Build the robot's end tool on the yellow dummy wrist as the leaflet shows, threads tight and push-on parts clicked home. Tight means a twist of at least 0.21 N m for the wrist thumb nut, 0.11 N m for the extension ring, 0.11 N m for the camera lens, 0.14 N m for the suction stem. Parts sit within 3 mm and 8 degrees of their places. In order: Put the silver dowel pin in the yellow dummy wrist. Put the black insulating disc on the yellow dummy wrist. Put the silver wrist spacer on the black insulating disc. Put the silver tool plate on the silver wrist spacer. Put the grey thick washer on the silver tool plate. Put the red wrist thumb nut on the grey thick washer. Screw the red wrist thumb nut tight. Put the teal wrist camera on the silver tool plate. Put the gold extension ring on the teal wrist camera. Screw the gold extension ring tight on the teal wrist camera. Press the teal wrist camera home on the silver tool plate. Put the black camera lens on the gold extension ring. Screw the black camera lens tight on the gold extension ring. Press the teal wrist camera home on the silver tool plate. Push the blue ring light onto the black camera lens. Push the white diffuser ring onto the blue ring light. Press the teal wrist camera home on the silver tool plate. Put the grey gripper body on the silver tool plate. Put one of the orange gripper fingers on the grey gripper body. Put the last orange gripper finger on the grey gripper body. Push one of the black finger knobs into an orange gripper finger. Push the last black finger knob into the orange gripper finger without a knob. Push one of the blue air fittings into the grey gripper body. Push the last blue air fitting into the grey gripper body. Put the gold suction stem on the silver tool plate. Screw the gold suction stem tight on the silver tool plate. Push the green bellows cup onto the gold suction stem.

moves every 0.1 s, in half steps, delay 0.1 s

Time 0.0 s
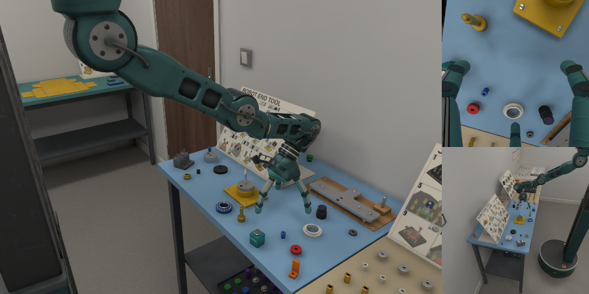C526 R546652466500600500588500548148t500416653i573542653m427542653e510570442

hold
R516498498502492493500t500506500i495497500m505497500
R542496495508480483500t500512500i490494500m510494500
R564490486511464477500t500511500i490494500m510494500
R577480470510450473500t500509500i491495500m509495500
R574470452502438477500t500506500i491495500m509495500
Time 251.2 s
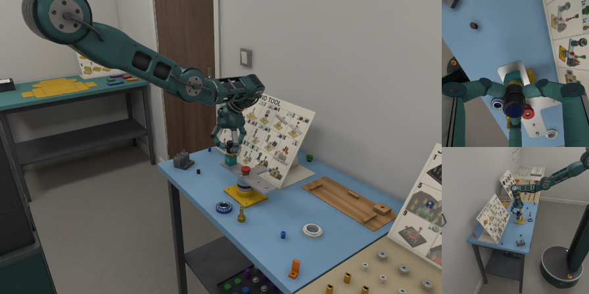C526 R509635520500600500596500472028t500477636i518510636m480512637e477561473

R500502500500520500500
R500502500500556500500t500502499
R500502500500584500500
R500502500500596500500m505497498
R498502500500600500500t500503499i496498498m506497497
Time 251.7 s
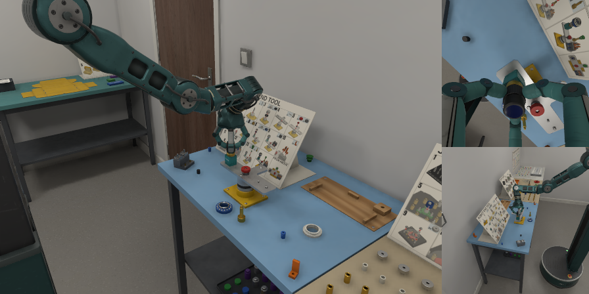C526 R509635520500600499574499433027t500477636i518510636m480511636e470574466

R498502500502602500500
R498502500502602500500
R498502500500602498500
R499502502500602498500
R499502502500602498500
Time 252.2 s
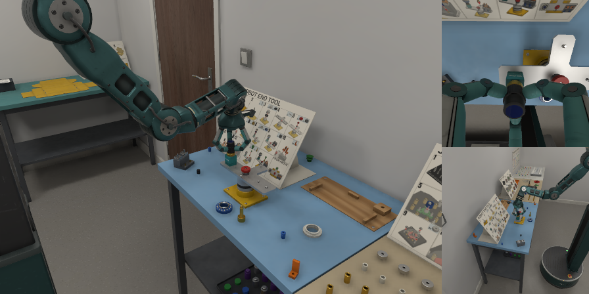C526 R509635519499600499489499401027t500477636i518510636m480511636e458585459

R499502502501584498500
R501502504501546498500
hold
R500502502500502500500
hold
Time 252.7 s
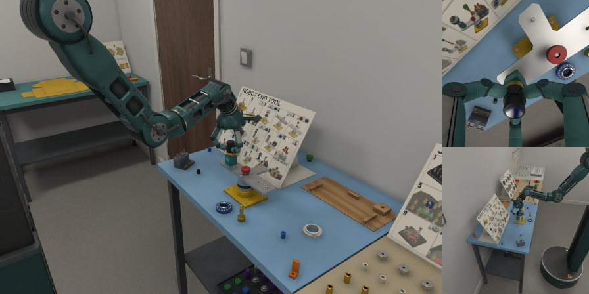C526 R509635520500600500444500417027t500477636i518510636m480511636e454587458

R500502502t500502499i497499499m504499498
Rt500501500i499500500m501500500
Rt500499500i501500500m499500500
Rt500498500i501501500m499501500
Rt500497500i502501500m498501500
Rt500497500i502501500m498501500
Ri502501500m498501500
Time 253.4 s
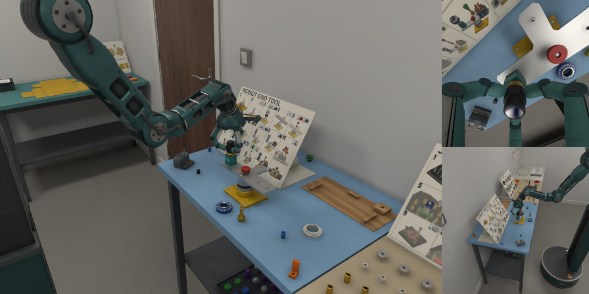C526 R509635520500600500444500417032t500475636i520511636m478512636e454587458

hold
R500498500500486500500i501501500
R500500500500446500500
R500500500500414500500i500500499
R502500500500402500500i499500500
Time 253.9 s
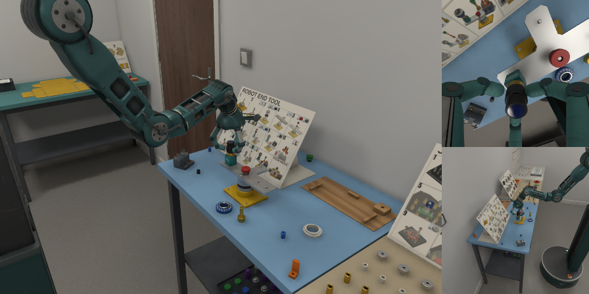C526 R509635520500600500468500405036t500473636i522513636m477513636e457586458

R502498500500400500500i501501500
R502498500500400500500
R502498501500400500500
R502498501500400502500
R500498500500400502500
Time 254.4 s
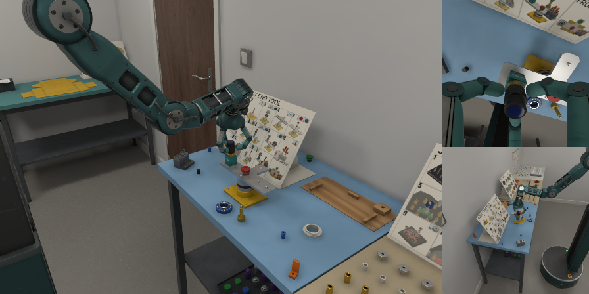C526 R509635520501600499557499418036t500473636i523513636m477513636e469575465

R500498500500404500500
R500498502500416500500
R500498502500450502500
hold
hold
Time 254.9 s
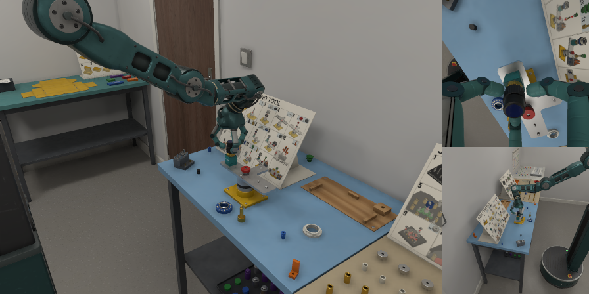C526 R509635520500600500596500473037t500473636i523513636m477513636e478560474

R500500498
hold
Rt500503500i498499500m503498500
Rt500505500i496498500m504498500
Rm504498500
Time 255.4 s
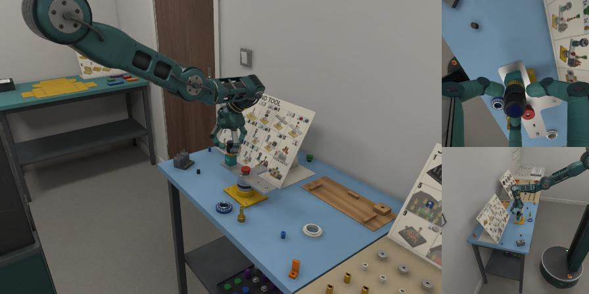C526 R509635520500600500596500472034t500475636i522513636m478513636e478561473

Rt500504500i496498500m502499500
Rt500498501i496498501m499500500
Rt500499500i500500501m501500499
Rt500501499i498499499m504498498
Rt500503498i497498497m505497497
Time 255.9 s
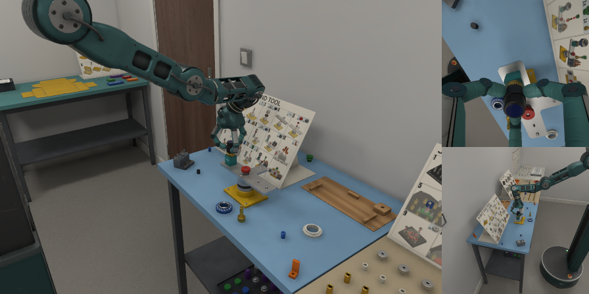C526 R509635520500600500596500472029t500476636i519511637m479512636e478561473

R500502500500508500500t500502499i498499498m504498498
R500502500500542498500t500502499i497499498m504498498
R500502500500576498500
R500502500500592500500
R500502500500598500500t500502499m505497498
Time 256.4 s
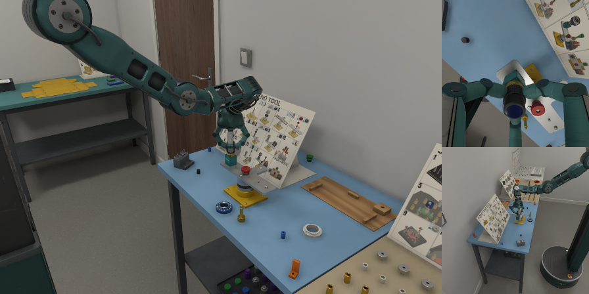C526 R509635520500600499573499432028t500477636i518510636m480511636e471572467

R498502500500602500500t500503499i497498498
R498502500502602500500i496498498
R498502500502600500500
R499502502500600498500m505497497
R500502502500602498500
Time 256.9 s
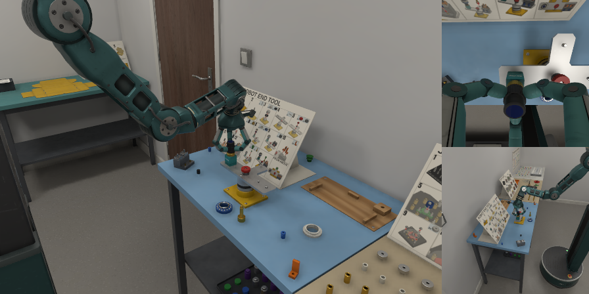C526 R509635520499600499487499401027t500478636i518510636m480511636e459585459

R500502502500596498500
R500500502501562498500
R501500504501524498500
R500502502t500502499i497498499m504498498
Rt500501499i498499499
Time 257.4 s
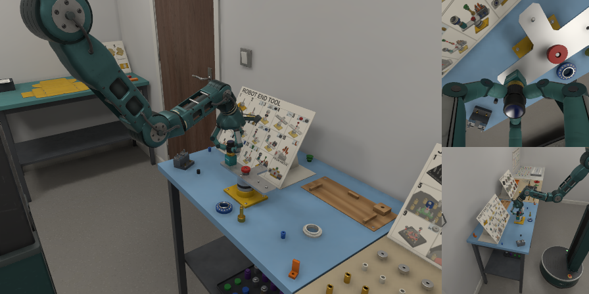C526 R509635520500600501444501417027t500478636i518510636m480511636e454587458

hold
Rt500501500i499499500m501499500
Rt500500501i501500500m499500500
Rt500499500
Rt500498500i502501500m499501500
Rt500497500i502501500m498501500
Ri502501500m498501500
hold
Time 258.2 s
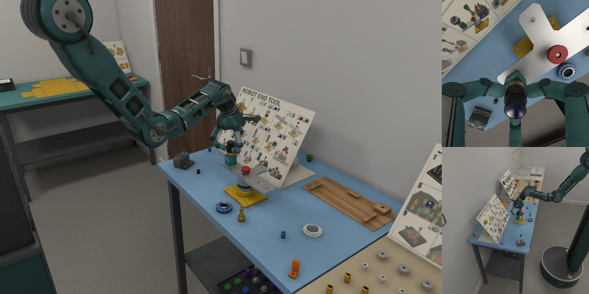C526 R509635520500600500444500417033t500475636i521512636m478513636e454587458

R500500500500496500500
R500498498498462500500
R500498498498424500500
R502500500500404500500i501501500
R502500500500400502500
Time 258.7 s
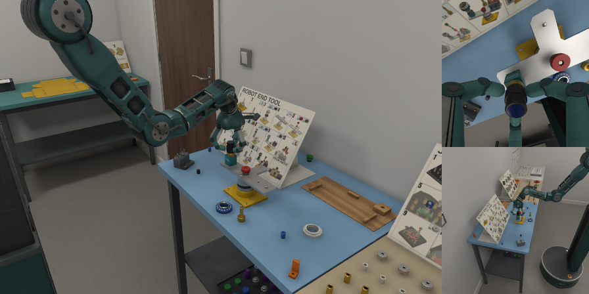C526 R509635520500600499478499402035t500474636i522512636m477513636e458585459

R502498500500400502500
R502498501500400500500
R502500500500400500500
R500498500500398502500
R500498500500400502500
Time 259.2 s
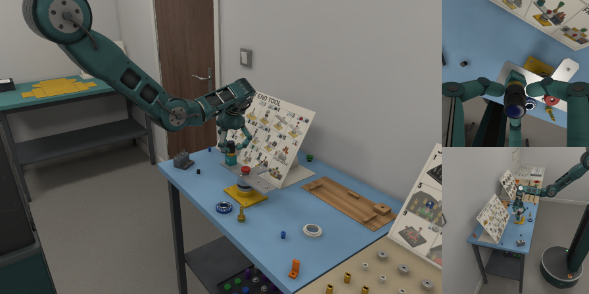C526 R509635519501600499566499425036t500474636i523513636m477513636e471573466

R500498502500406502500
R500498500500438500500
R498498500500476500500
R498500499
hold
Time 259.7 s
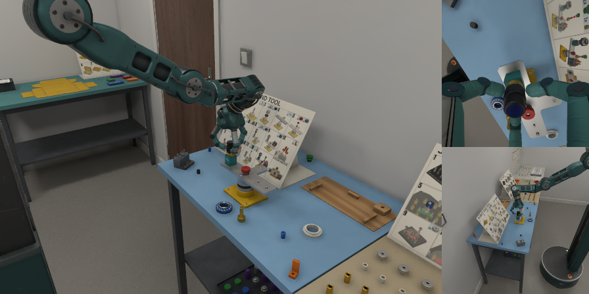C526 R509635520500600500596500472036t500474636i523513636m477513636e477562473

Rt500503500i499499500m502499500
Rt500505500i496498500m504498500
Rt500505500
Rt500504500i496498500m504498500
Rt500499500i499500500m501500500
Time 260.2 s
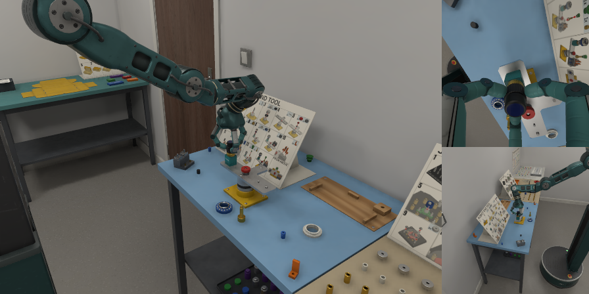C526 R509635520500600500596500472029t500478637i520512636m480512636e477562473

Rt500501498i497498498m503498498
Rt500503497i495497497m505497496
Rm505497497
R500502500500504500500
R500502500500536500500t500503499m505497498
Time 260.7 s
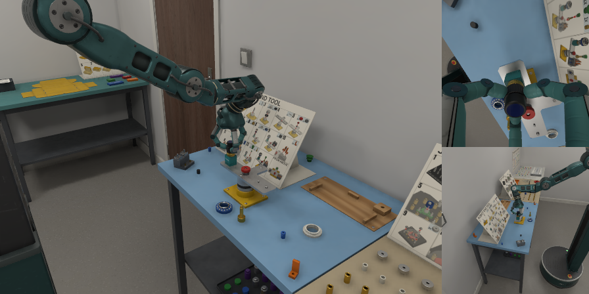C526 R509635520500600500596500471027t500478636i519511636m481511636e477562473

R502502500500572500500
R500502500500592500500
R500502500500600500500
R500502500500602500500
R500502500502602500500
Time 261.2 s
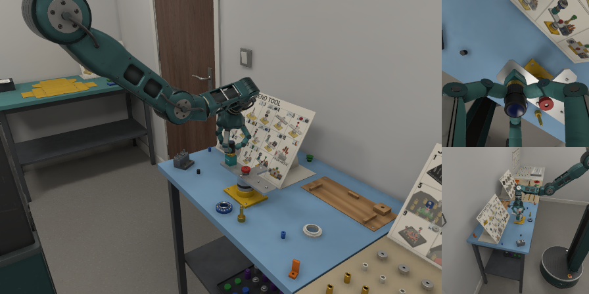C526 R509635520500600499553499415027t500478636i519511636m481511636e466578463

R500504500501602498500
R500502500500602498500
R500502500500602500500
R500502502502598500500
R500502502501566498500
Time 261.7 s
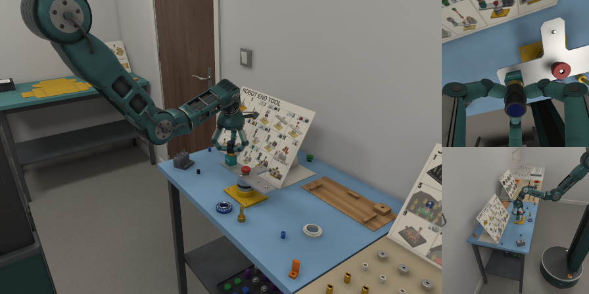C526 R509635520499600500454499411027t500478636i519511636m481511636e455587458

R500502502500526498500
hold
R502502501500500500500
Rt500502499m504497498
Rt500501499i498499499m502499499
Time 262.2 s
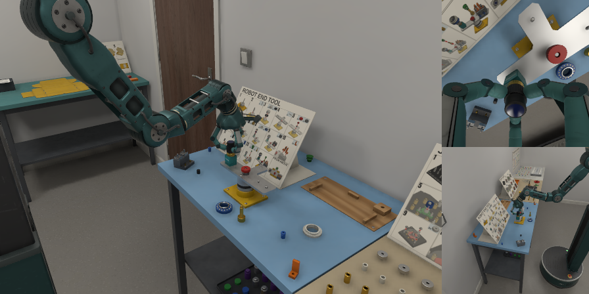C526 R509635520500600500444500417028t500478636i519511636m481511636e454587459

Rt500499500i501500500m499500500
Rt500499500
Rt500498500i502501500m499501500
Rt500497500i502501500m498501500
Ri502501500m498501500
Rm498501500
R500500500500498500500
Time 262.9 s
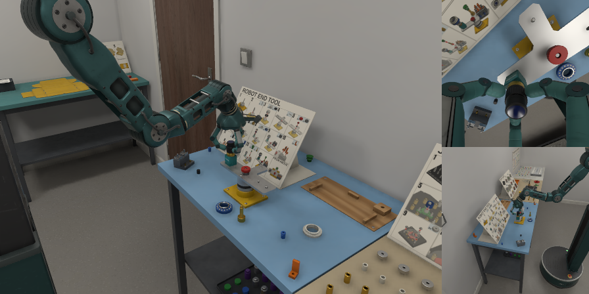C526 R509635520500600500444500417034t500475636i522513636m478513636e454587459

R498500499500466500500t500499500
R500500498500426500500
R502498500500406500500i501500500
R502498500500400500500
R502500500500400500500t500500501i501500501
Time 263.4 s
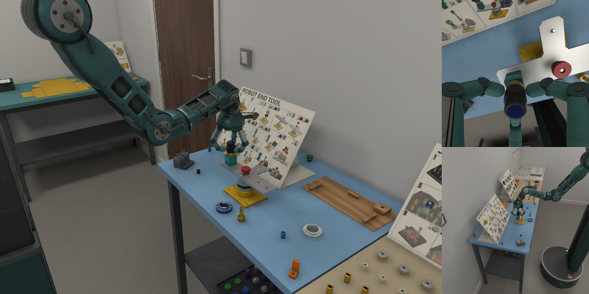C526 R509635520500600499495499400036t500474636i523513636m477513636e460584459

R502498500500400502500
R500498500500398502500
R500498502500400500500
R502498501500400500500
R502498500500402502500
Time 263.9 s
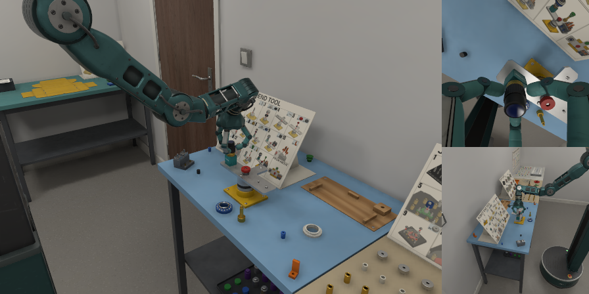C526 R509635520501600500584499445036t500474637i523513637m477513636e473569468

R498498500500434502500
R496498501500474500500
R498500499
hold
hold
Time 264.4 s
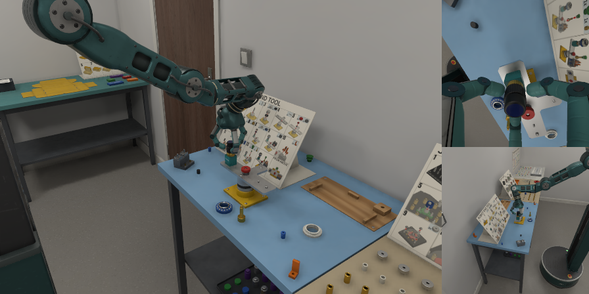C526 R509635520500600500596500473036t500474637i523513637m477513636e477562473

hold
hold
R502502501
hold
hold
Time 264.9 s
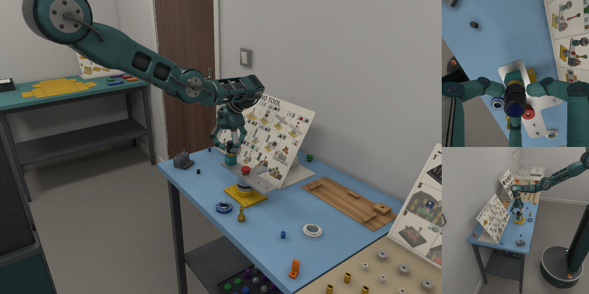C526 R509635520500600500596500472036t500474637i523513637m477513636e477561473

R500500498
hold
Rt500505500i496498500m504498500
Ri495497500
Rt500505500
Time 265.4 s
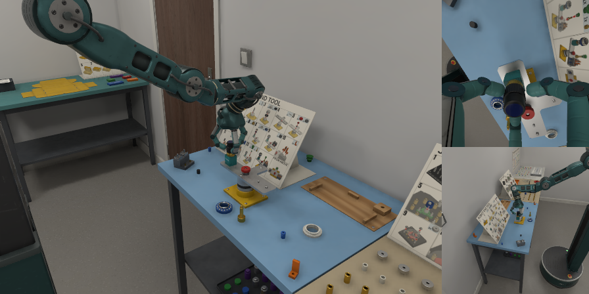C526 R509635520500600500596500472032t500476637i522512637m479512636e477561473

Rt500498500i495497500m504498501
Rt500500499i498499498m502499499
Rt500502497i496497496m504498497
Rt500504497i495497496m504497496
hold
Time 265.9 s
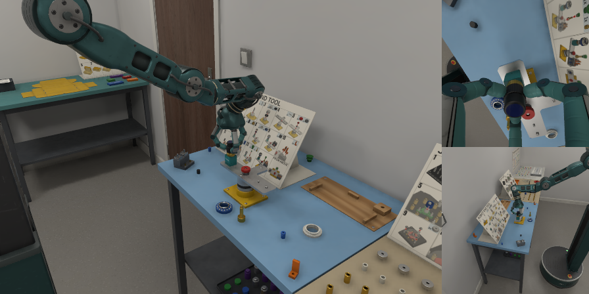C526 R509635519500600500596500472028t500477636i519511636m481511636e477561473

R500500500500514500500t500503499
R500502500500550500500
R502502500500580500500i496497498
R500500500500594500500
R500502500500600500500
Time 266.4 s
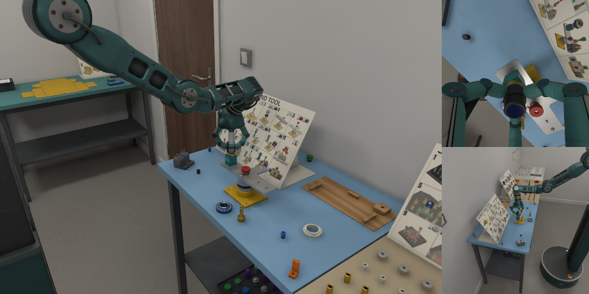C526 R509635520500600499577499436027t500477636i519511636m481511635e471573466

R500502500502600500500
R500502500502600500500
R500502500500602500500
R500502500500600498500
R500502502500600498500
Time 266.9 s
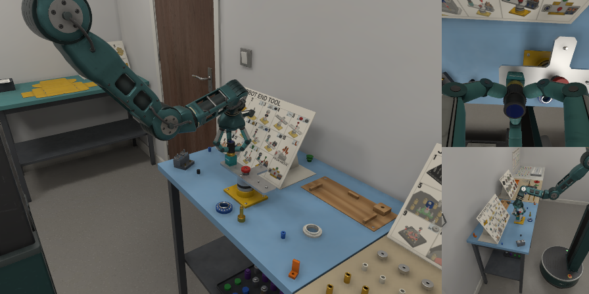C526 R509635519499600500493499400027t500477636i519511636m481511635e458585459

R500500502500592498500
R500500502502554500500
R500500502502518500500i496496498m503497499
Ri496496497m503497498
Ri496496497m503497498
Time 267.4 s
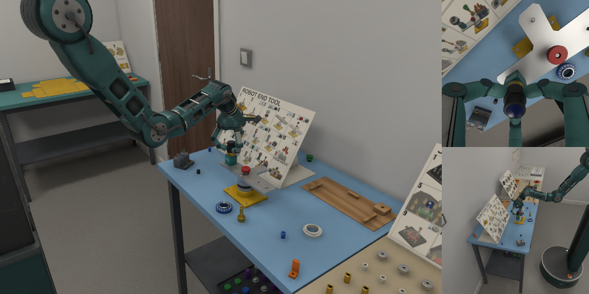C526 R509635520500600501444500417027t500477636i519511636m481511635e454587458

Rt500502499i497497498m502498499
Rt500501500i499499500m501499500
Rt500499500i501500500m499500500
Rt500498500i501501500m499501500
Rt500498500i502501500m498501500
Rt500497500i502501500m498501500
Ri502501500m498501500
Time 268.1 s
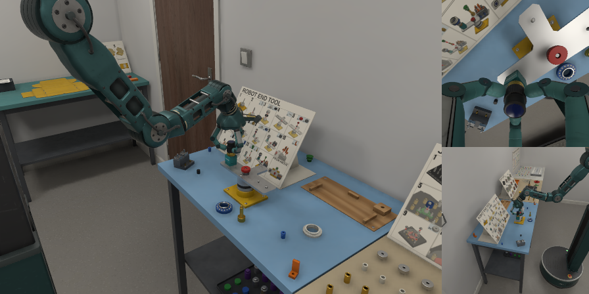C526 R509635520500600500444500417034t500474636i521512636m478513636e454587458

hold
R500500500500490500500
R500500498498454500500i501501500
R500500498498420500500
R502500500500404500500
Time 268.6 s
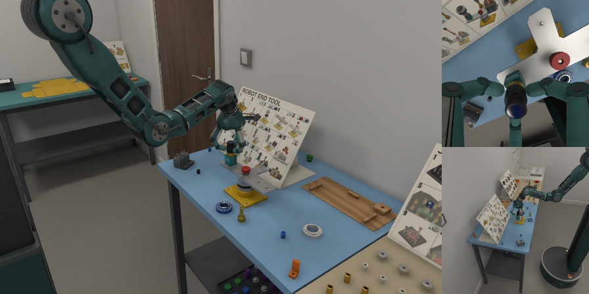C526 R509635520500600499473499404036t500473636i523513636m478513636e457586458

R502500500502400500500m499500501
R502500500500398502500
R500498500500398502500
R500498502500400500500
R502500500500400500500
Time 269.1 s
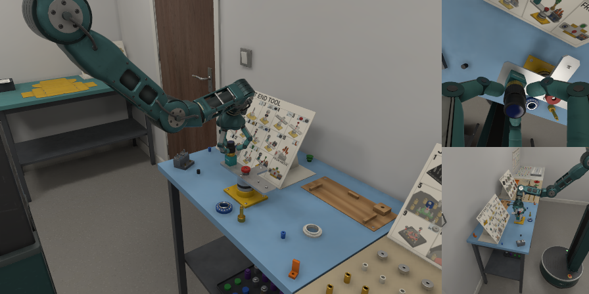C526 R509635520501600500562499422037t500473636i523513637m477513637e469576464

R502498500500400500500
R500496500500410502500
R498498500500446502500
R498498500500482500500
hold
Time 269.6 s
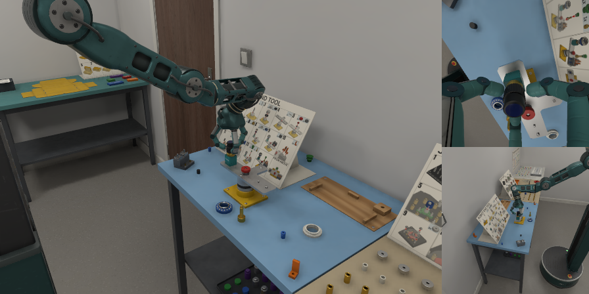C526 R509635520500600500596500472037t500473636i523513637m477513637e477562473

hold
hold
Rt500501500m501500500
Rt500505500i496497500m505497500
Rt500505500
